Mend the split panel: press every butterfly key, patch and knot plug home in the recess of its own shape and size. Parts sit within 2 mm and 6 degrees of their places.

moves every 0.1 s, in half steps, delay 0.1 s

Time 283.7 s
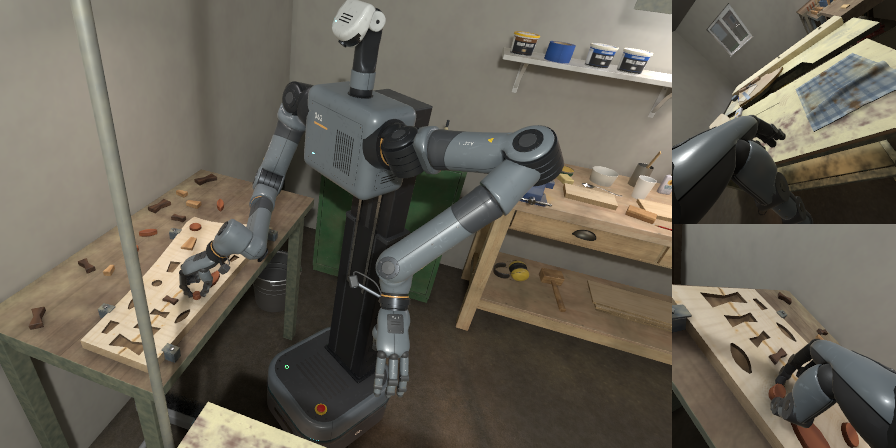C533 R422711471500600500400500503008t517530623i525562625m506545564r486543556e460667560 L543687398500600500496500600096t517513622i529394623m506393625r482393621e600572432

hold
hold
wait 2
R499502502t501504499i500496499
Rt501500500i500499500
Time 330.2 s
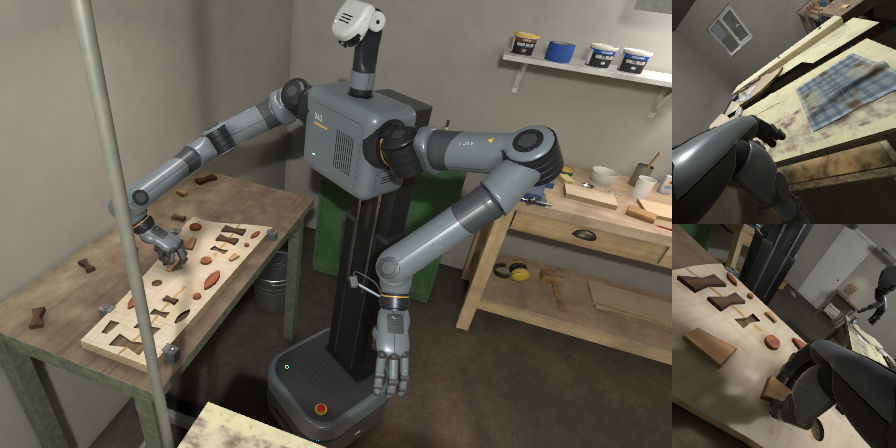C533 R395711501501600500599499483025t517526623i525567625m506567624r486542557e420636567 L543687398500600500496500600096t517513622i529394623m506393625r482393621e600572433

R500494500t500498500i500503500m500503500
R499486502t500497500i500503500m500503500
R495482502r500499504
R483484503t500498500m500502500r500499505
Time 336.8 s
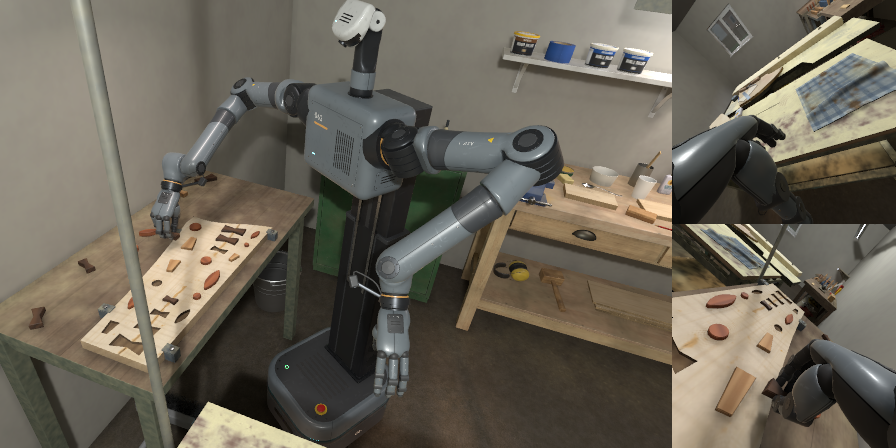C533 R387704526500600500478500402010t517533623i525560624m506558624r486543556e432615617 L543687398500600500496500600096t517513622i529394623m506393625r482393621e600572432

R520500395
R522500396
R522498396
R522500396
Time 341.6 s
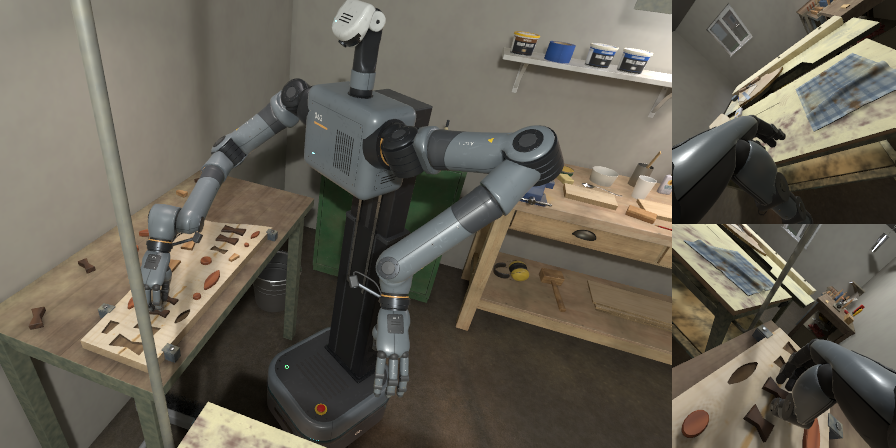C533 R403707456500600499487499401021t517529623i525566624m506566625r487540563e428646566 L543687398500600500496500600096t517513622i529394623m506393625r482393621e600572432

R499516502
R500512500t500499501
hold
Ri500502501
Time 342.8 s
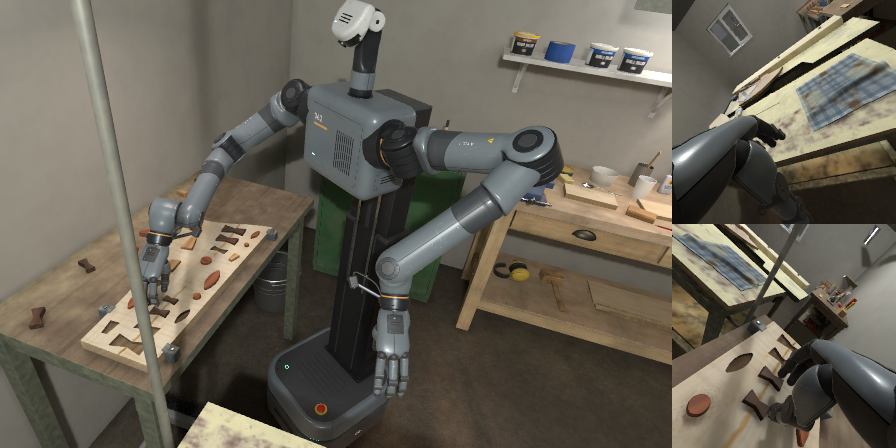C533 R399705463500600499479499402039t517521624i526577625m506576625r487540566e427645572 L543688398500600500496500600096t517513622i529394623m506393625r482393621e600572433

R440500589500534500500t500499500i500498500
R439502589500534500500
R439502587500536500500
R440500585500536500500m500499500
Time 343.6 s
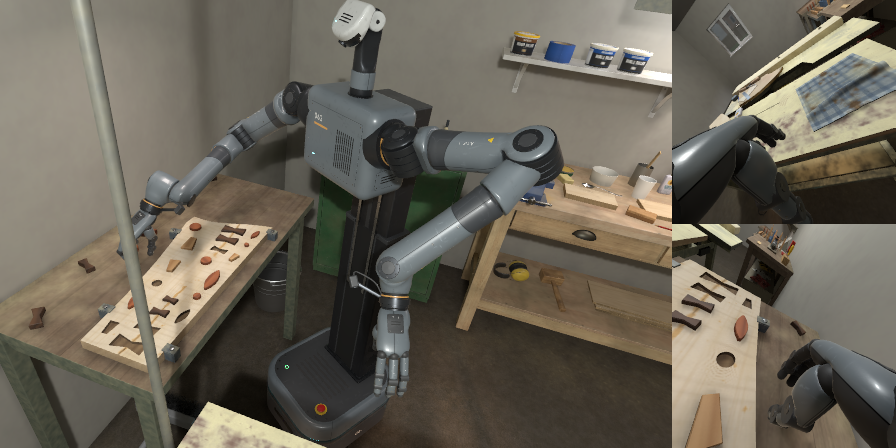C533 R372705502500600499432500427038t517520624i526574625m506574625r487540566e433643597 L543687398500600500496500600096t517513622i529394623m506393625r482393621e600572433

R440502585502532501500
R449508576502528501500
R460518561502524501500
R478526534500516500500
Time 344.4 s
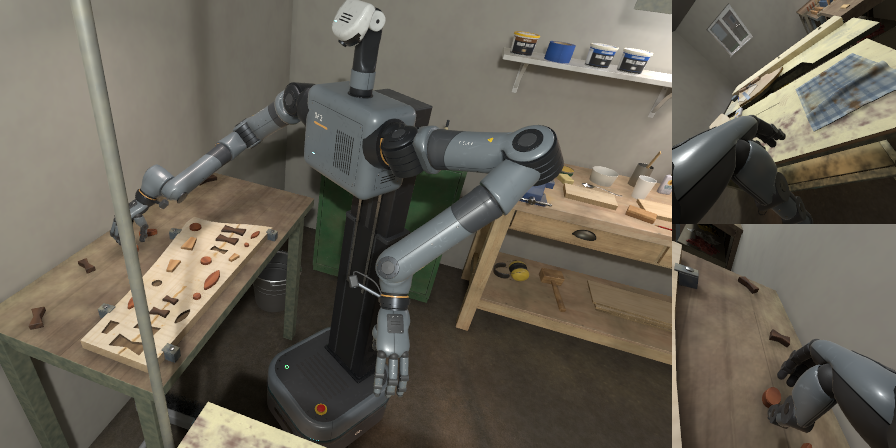C533 R356711525500600499412500452038t517520624i526574625m506574625r487540566e437643602 L543687398500600500496500600096t517513622i529394623m506393625r482393621e600572432

hold
hold
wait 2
R500510500500502500500
R500520500t500504500i500496500m500497500
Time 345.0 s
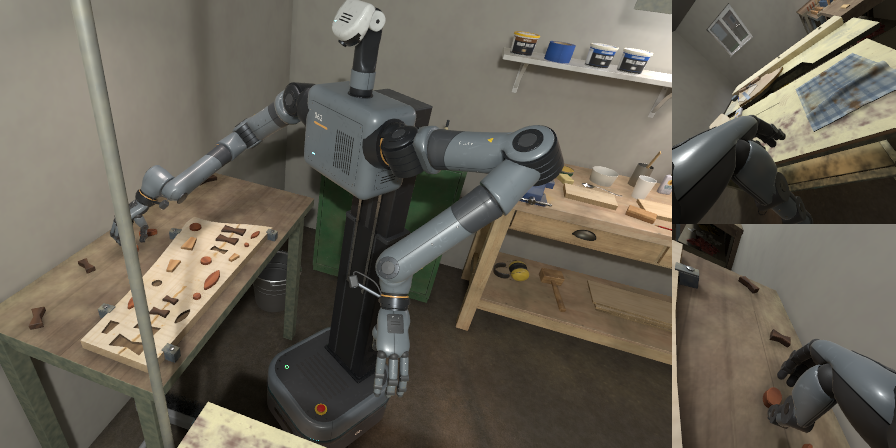C533 R356711525500600499412500452038t517520624i526574625m506574625r487540566e437643602 L543687398500600500496500600096t517513622i529394623m506393625r482393621e600572432

R500524500t500509500i499491500m500491500
R500524500t500503500i500498500m500498500
R500516500499500502500t501507499i500496499m500496499r500500499
R500506500t500503500i500495500m500496500r500500501
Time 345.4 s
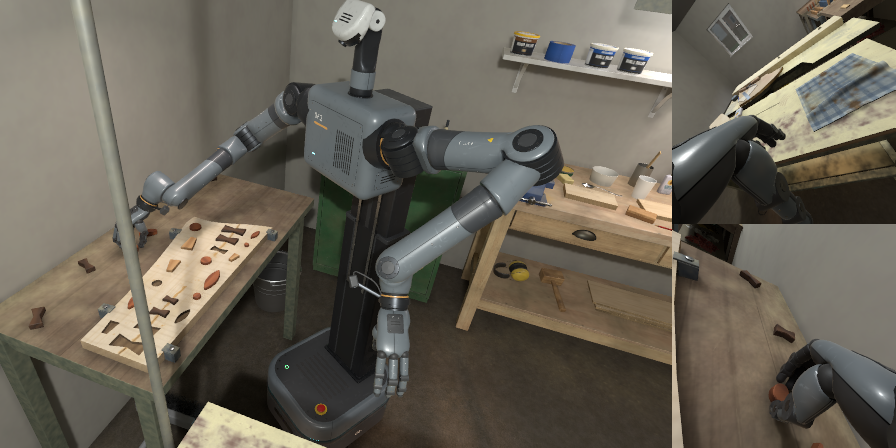C533 R356716525500600499412500453027t517525624i525569625m506569625r487540566e438645600 L543687398500600500496500600096t517513622i529394623m506393625r482393621e600572432

R500502500t500504500
Rt500498500i500501500m500495500r500500501
Rt501503499i500500499m500500499r500500499
Rt501508498i500498499m500499499r500500497
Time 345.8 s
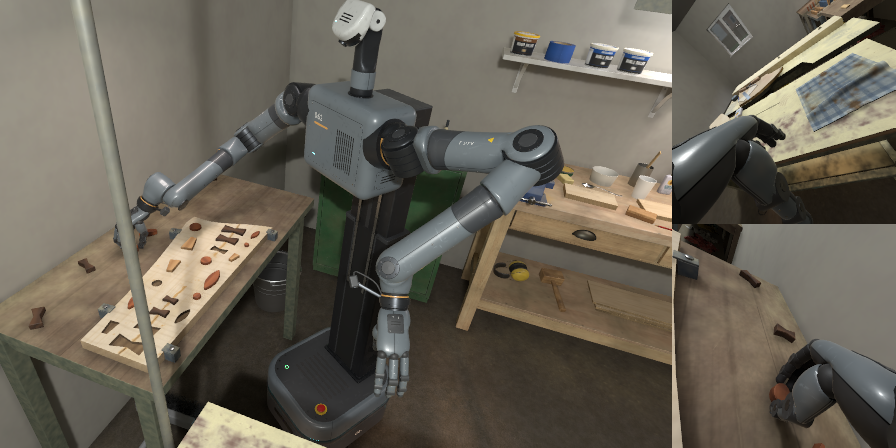C533 R356717525500600499412499453024t517526624i525566625m506565625r487540567e438646600 L543687398500600500496500600096t517513622i529394623m506393625r482393621e600572432

Rt501509498m500499499
Rt500506498r500500497
Rt500506499i500496499r500500497
Rm500497499r500500497
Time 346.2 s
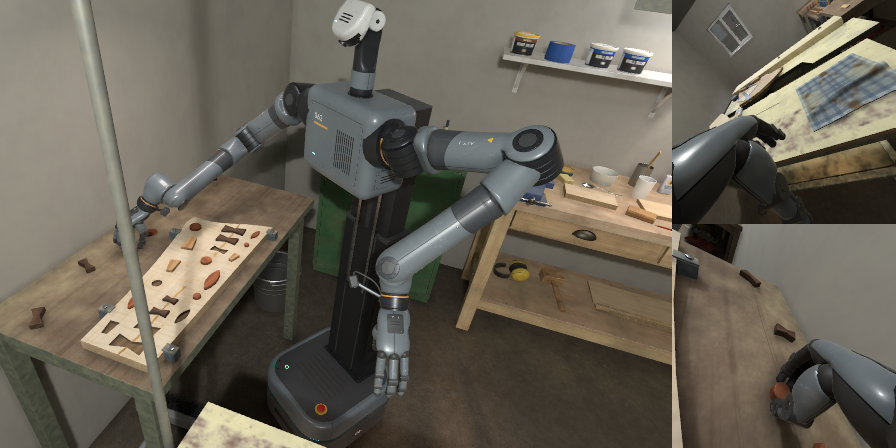C533 R356717525500600499412499453022t517528623i525567625m506566625r487541564e438646600 L543687398500600500496500600096t517513622i529394623m506393625r482393621e600572432

R500496500t500507499i500495499m500496499r500500497
R501470498r500500497
R505444494t501508498
R524440471r500501497
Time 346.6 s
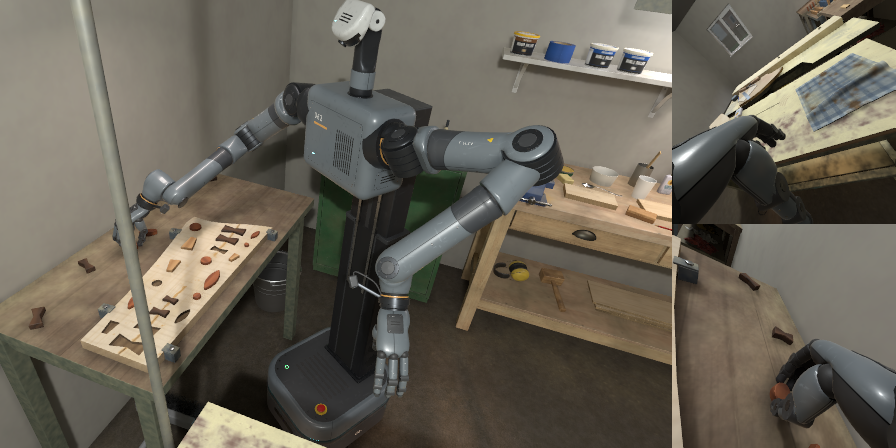C533 R356712524499600499412499453021t516528623i525566625m506566625r487541560e438645601 L542687398500600500496500600096t517513622i529394623m506393625r482393621e600572432

R545452443t501509498m500496498
R558472425i500495499r500501498e498514479
R563490417t501510498m500495498r500501499
R567498414r500501499
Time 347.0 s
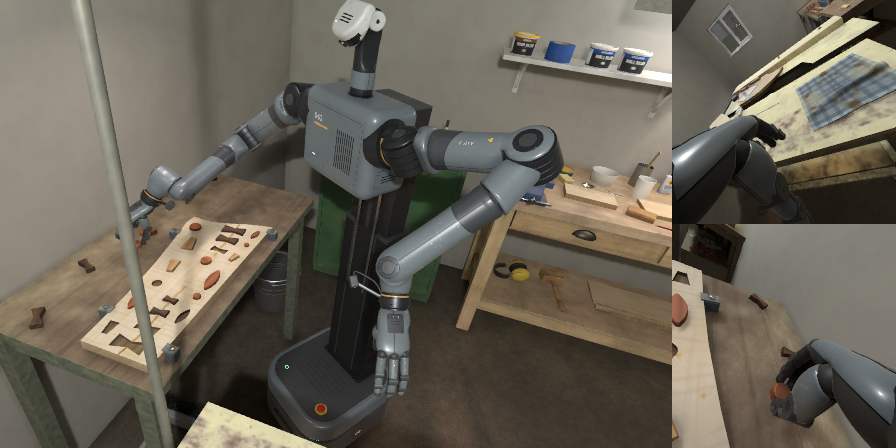C533 R367704512499600499412499453021t517528623i525566625m506566624r487542557e438645600 L543687398500600500496500600096t517513622i529394623m506393625r482393621e600572432

R567500414r500501499
R566500416i500494498
R565500417
R560500424e503520449
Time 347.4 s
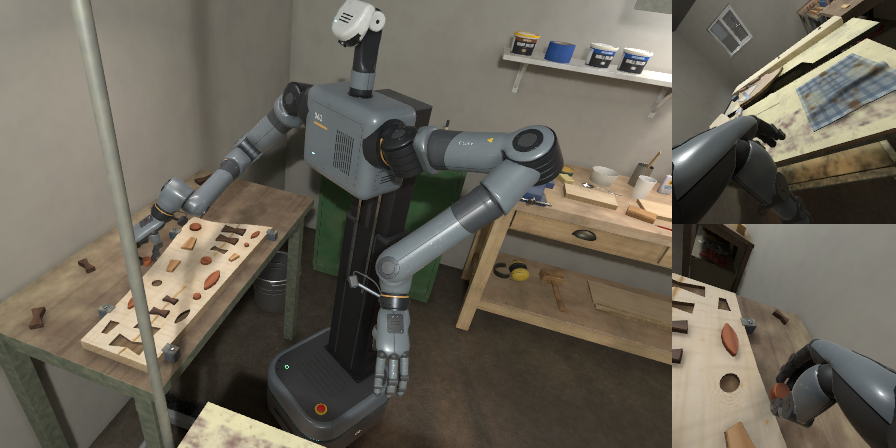C533 R381704493500600499412499453021t516528624i525566625m506566624r486543556e439652590 L543687398500600500496500600096t517513622i529394623m506393625r482393621e600572432

R550502437
R530516463
R510526487
R503518499
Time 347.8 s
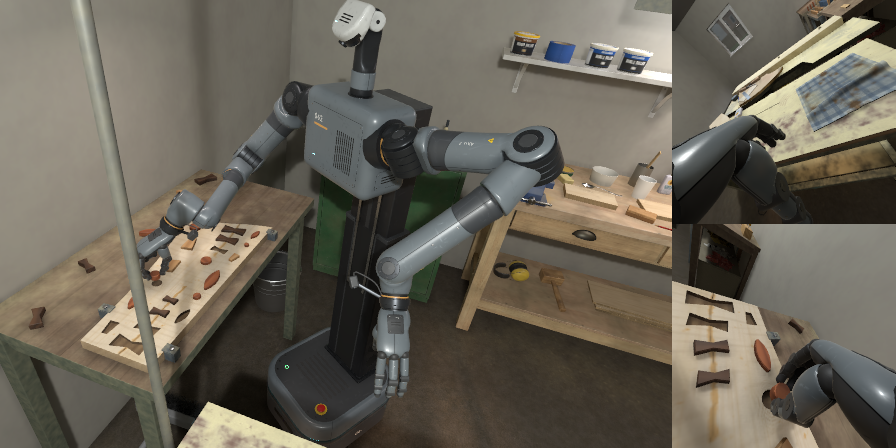C533 R390706481500600499412500453021t516528624i525565624m506566624r486543556e441656580 L543687398500600500496500600096t517513622i529394623m506393625r482393621e600572433

hold
hold
R500500500
hold
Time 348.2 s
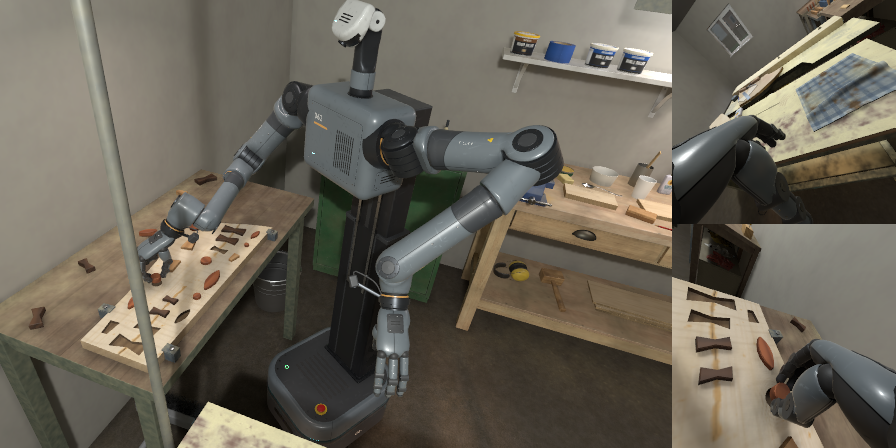C533 R390708482500600499412499453021t516528624i525565624m506566624r486543556e441657580 L543687398500600500496500600096t517513622i529394623m506393625r482393621e600572433

hold
Rt502510497i500495499
hold
hold
R500506500
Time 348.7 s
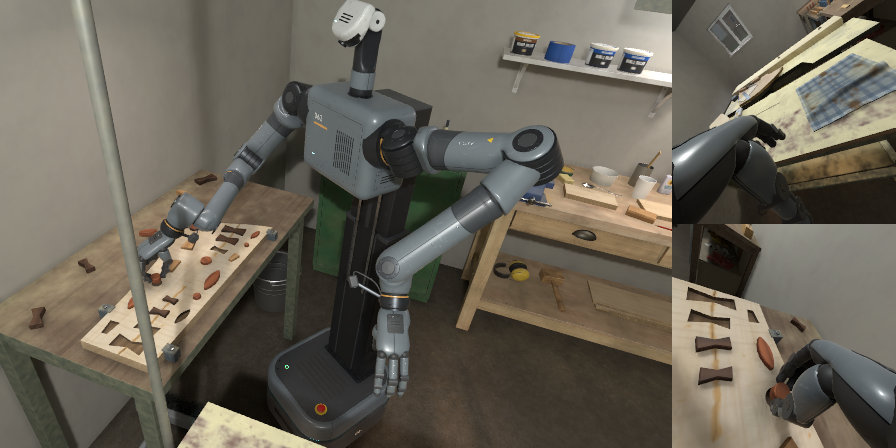C533 R390708482500600499412500453021t517529623i525566625m506566624r486543556e441657580 L543687398500600500496500600096t517513622i529394623m506393625r482393621e600572432

R500512500501500498500
R500512500
R500508500
R500506500
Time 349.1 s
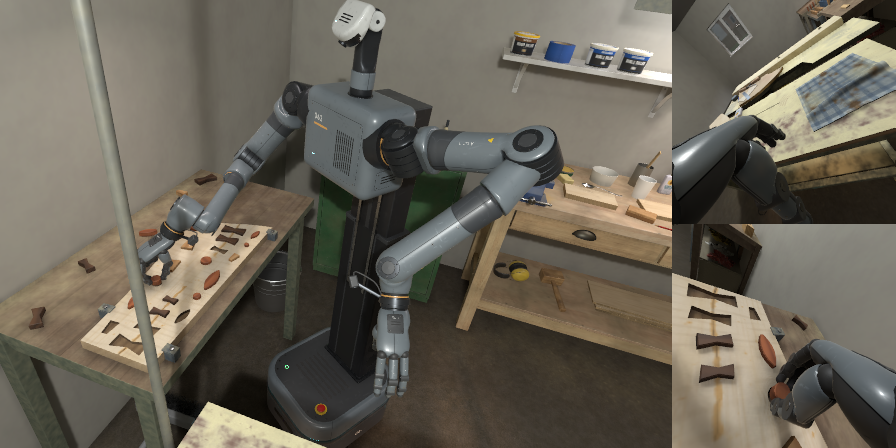C533 R390710482501600500412500453021t517529623i525566625m506566624r486543556e441657579 L543687398500600500496500600096t517513622i529394623m506393625r482393621e600572433

R500506500
hold
hold
hold
hold
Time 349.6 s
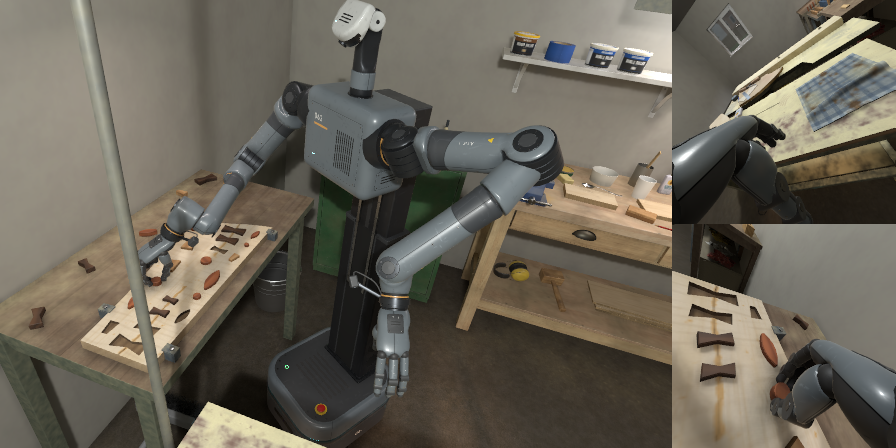C533 R390711481501600499412500453021t517529623i525566625m506566624r486543556e442657579 L543687398500600500496500600096t517513622i529394623m506393625r482393621e600572433

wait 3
R500502500t500505499i500497499m500498499
Rt500501500i500499500m500499500
Rt500499500i500501500m500501500
Rt500498500i500502500m500502500
R500498500t500498500i500503500m500503500
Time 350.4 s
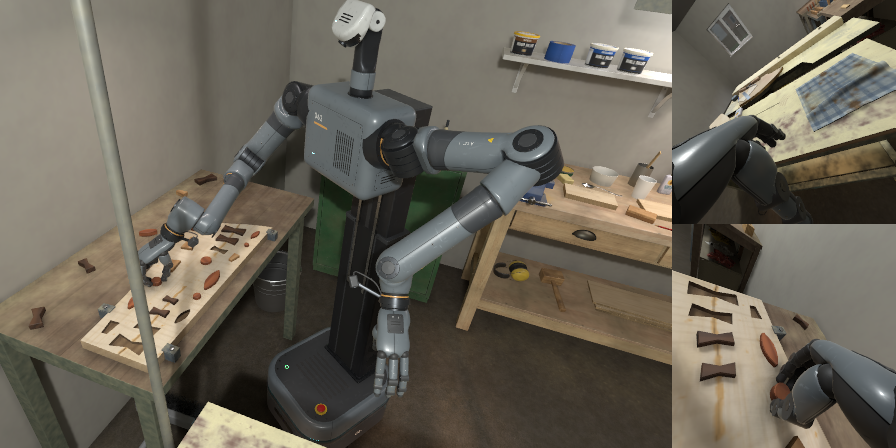C533 R390711481501600499412500453023t517527624i525566625m506566625r486543556e442657579 L543687398500600500496500600096t517513622i529394623m506393625r482393621e600572433

R502494501t500498500i500503500m500503500
R501486503t500497500i500503500m500503500r500500501
R502482505r500499505
R511484514
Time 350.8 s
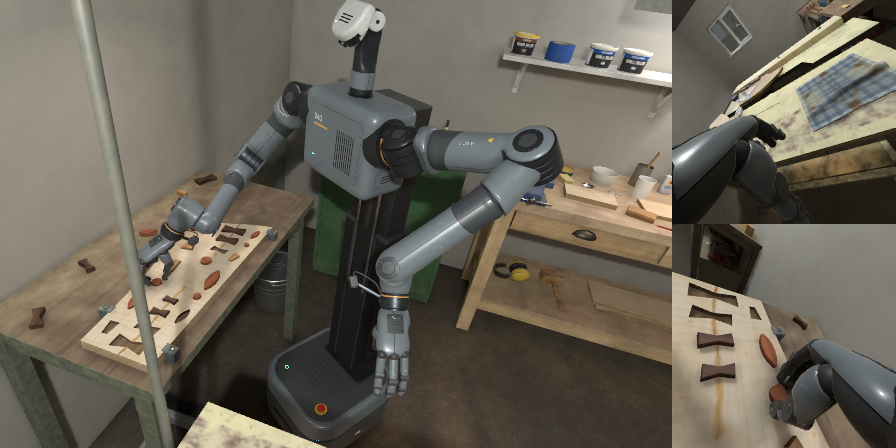C533 R390710482501600499412500453028t517525623i526570625m506570625r486543556e442657579 L543687398500600500496500600096t517513622i529394623m506393625r482393621e600572433

R519490522m500501500r500499505
R517498521t500499500r500499505
R511508516r500499505
R506514507r500499504
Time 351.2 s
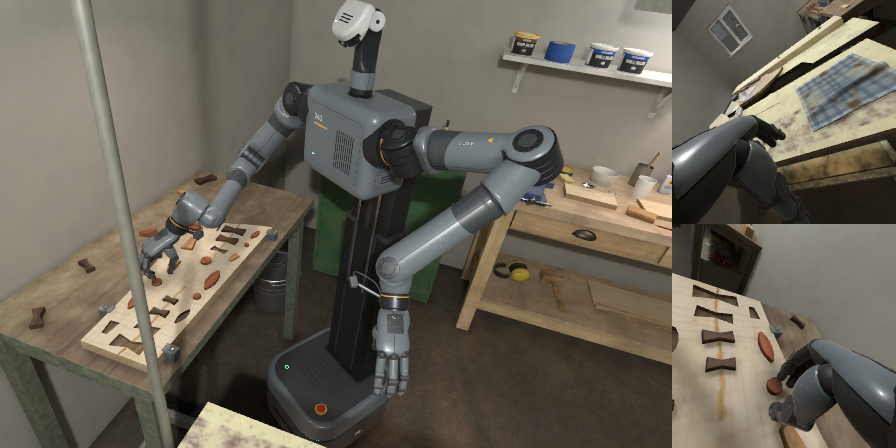C533 R394708485501600500412500453031t517523623i526571625m506571625r487541563e443657584 L543687398500600500496500600096t517513622i529394623m506393625r482393621e600572432

R502518501
hold
hold
R496488509500508500500i500502500
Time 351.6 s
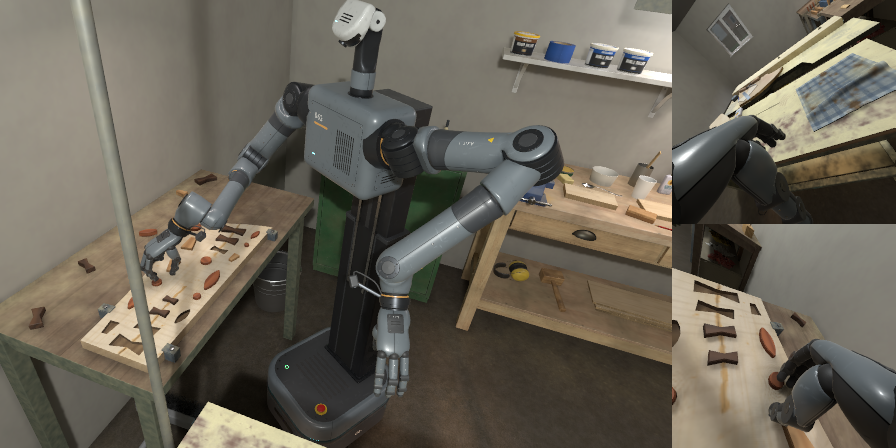C533 R394709486500600499412500453031t517523623i526570624m506571625r487540566e444657584 L543687398500600500496500600096t517513622i529394623m506393625r482393621e600572432

R488470523501520498500i500502501e499496508
R470472548500536500500i500501500e502496514
R459490573500548500500
R453500586502556501500
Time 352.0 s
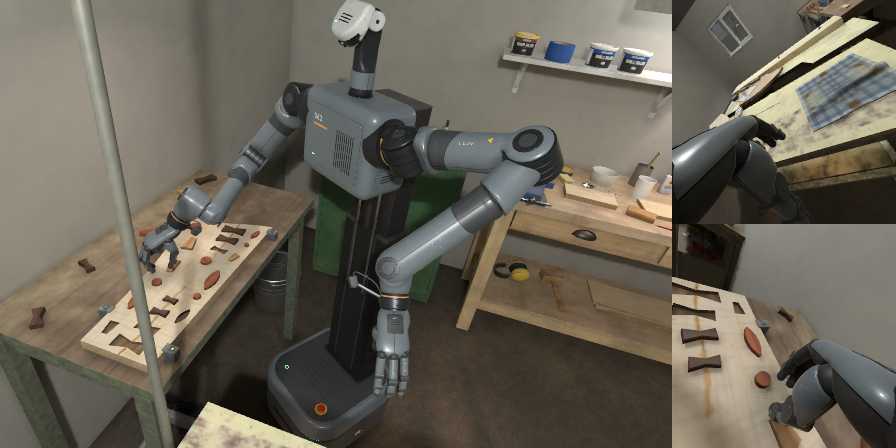C533 R391705492500600499406500467032t517523623i526572625m506571625r487540566e445657586 L543687398500600500496500600096t517513622i529394623m506393625r482393621e600572432

R453500586502560501500
R453500582500560500500
R454500578501560498500e504506495
R454500578503562499500e500504491
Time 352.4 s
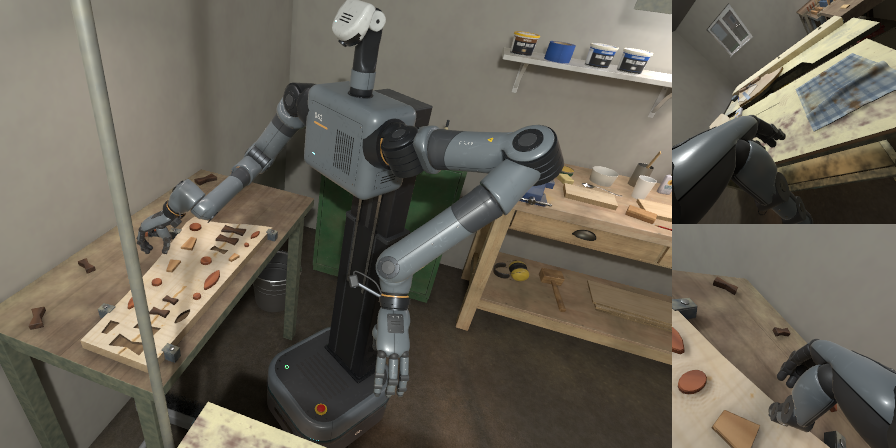C533 R381705511500600498401500510032t517523623i526572624m506571625r487540566e449659589 L543687398500600500496500600096t517513622i529394623m506393625r482393621e600572432

R454500578502562501500e498504484
R456500579502560501500e497502481
R455500581502560501500e491500481
R453500582502560501500
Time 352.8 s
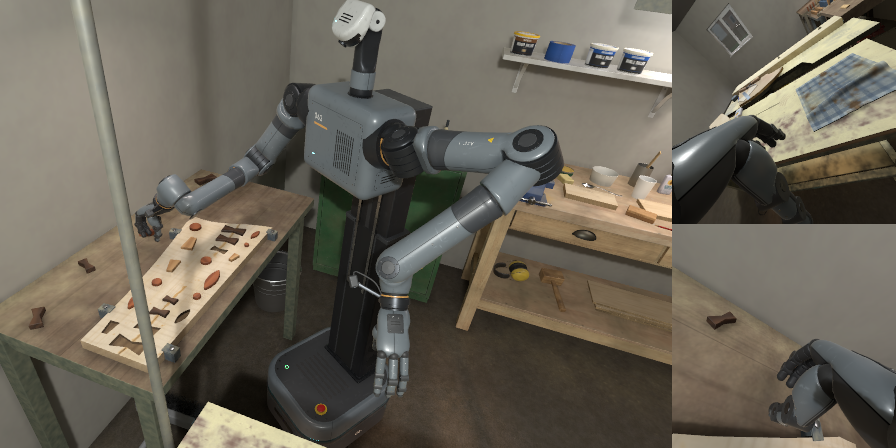C533 R371705528500600499416501554032t517523623i526572624m506571625r487540566e449660586 L543687398500600500496500600096t517513622i529394623m506393625r482393621e600572432

R453502582500558500500
R460512570500552500500
R470522552502544501500
R483526528502528501500
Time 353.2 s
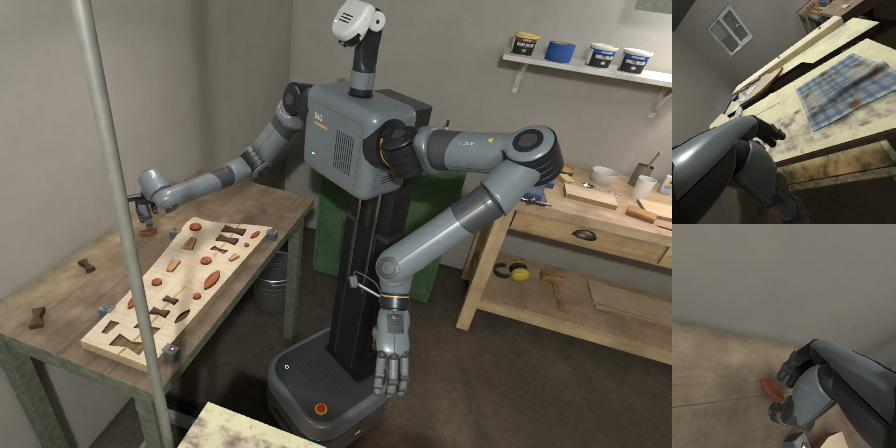C533 R361706545500600498447501584032t517523623i526572624m506571625r487540566e446659581 L543687398500600500496500600096t517513622i529394623m506393625r482393621e600572432

R494526508502514501500
R500516500
R502506501500502500500
hold
